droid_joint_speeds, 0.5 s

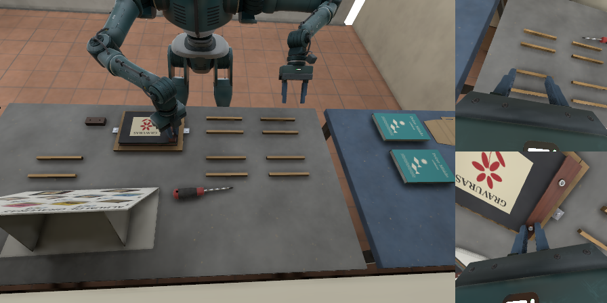R joints 79 17 -76 69 76 -96 6, 551 -83 916, 0 -1 -100, -70 71 -1, 16. L joints 83 91 -84 131 55 -56 -130, 454 366 999, 71 1 -71, 0 -100 -1, 60. Torso joints 378. Base. Camera 1033 54 1583, -51 8 -85, 4 100 7

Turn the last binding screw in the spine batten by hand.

[0.08, 0.02, -0.13, 0.00, 0.12, 0.07, -2.07, 0.85, 0.00, 0.00, 0.00, 0.00, 0.01, 0.00, 0.00, 0.46, -0.002, 0.000, 0.000, 0.000]
